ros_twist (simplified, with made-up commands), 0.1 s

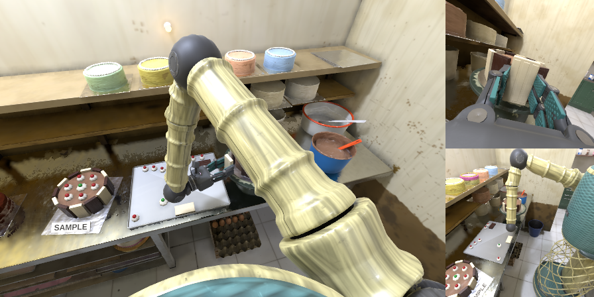R 638 -217 1026, 22 -98 3, -98 -22 0, 46. Base. Camera 128 -27 1641, 69 -24 -69, -32 -95 0

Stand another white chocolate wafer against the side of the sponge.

twist: {linear: {x: 0.019, y: -0.072, z: -0.022}, angular: {x: 0.00, y: 0.00, z: 0.00}}
gripper: {position: 0.039}
cmd_vel: {linear: {x: 0.000, y: 0.000}, angular: {z: 0.00}}
